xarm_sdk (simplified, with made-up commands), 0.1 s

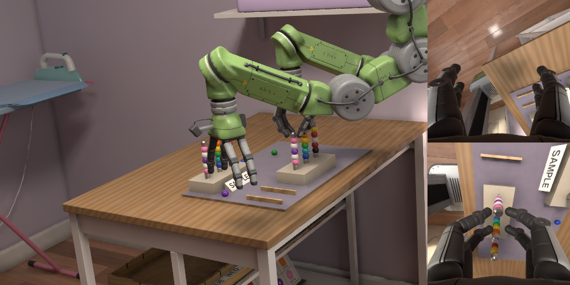R 432 38 148, -1 0 -100, 100 4 -1, 22, tips 19 -19 146, 18 19 146, -18 19 146, -18 -19 146. L 409 435 157, 0 -1 -100, 84 -54 0, 126, tips 18 74 147, 18 -74 147, -18 -74 147, -18 74 147. Base. Camera -432 1773 676, 53 -80 -27, -85 -52 -11
right.set_servo_cartesian([432.2, 38.5, 147.5, -179.5, 0.0, 92.1])
right.set_gripper_position(147)
right.move_thumb(18.8, -18.9, 146.0)
right.move_index(18.4, 18.9, 146.1)
right.move_middle(-18.4, 18.8, 146.3)
right.move_ring(-18.4, -18.8, 146.1)
left.set_servo_cartesian([408.5, 435.3, 157.0, -180.0, 0.4, 57.3])
left.set_gripper_position(850)
left.move_thumb(18.4, 74.0, 146.6)
left.move_index(18.4, -74.1, 146.5)
left.move_middle(-18.4, -74.1, 146.5)
left.move_ring(-18.4, 74.1, 146.5)
base.move(0.0, 0.0, 0.0)

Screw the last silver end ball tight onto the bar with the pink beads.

right.set_servo_cartesian([437.3, 26.6, 171.8, -179.6, 0.0, 92.1])
right.set_gripper_position(148)
right.move_thumb(18.6, -18.6, 146.0)
right.move_index(18.4, 19.2, 146.0)
right.move_middle(-18.4, 19.0, 146.3)
right.move_ring(-18.4, -19.0, 146.1)
left.set_servo_cartesian([408.4, 435.3, 157.1, -180.1, 0.3, 57.3])
